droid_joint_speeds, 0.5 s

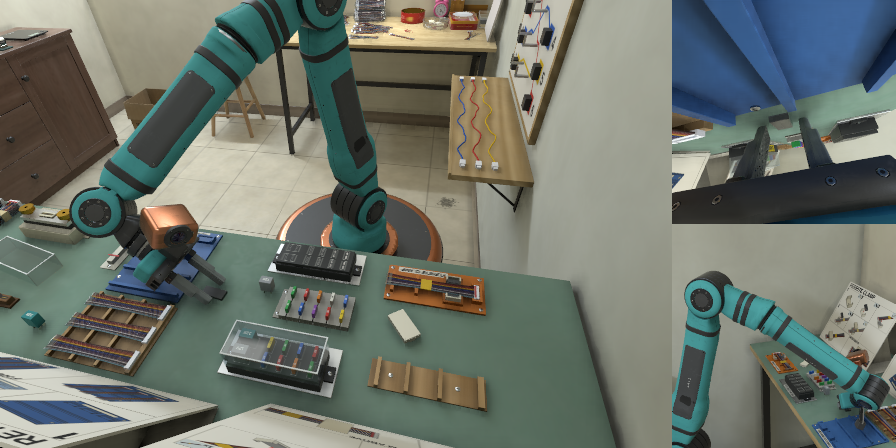R joints 52 8 114 43 88 -133, 513 -327 17, 30 70 -64, -92 39 0, 37. Camera 984 -106 560, -75 2 -66, 7 100 -4

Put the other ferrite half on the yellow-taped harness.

[0.00, 0.00, 0.00, 0.00, 0.01, 0.00, 1.00]
